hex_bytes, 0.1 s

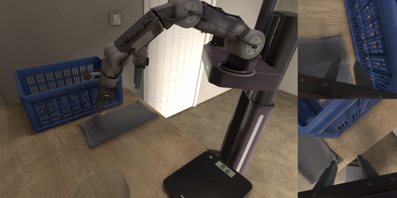R -52 405 804, -10 99 -7, -17 6 98, 55. L -199 418 615, -38 90 22, -16 -30 94, 36. Camera 1378, 1 52 85, 100 -2 0

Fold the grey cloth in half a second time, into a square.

7F58707B87DF7F77FF3BD7188557CF7FF7919418BF
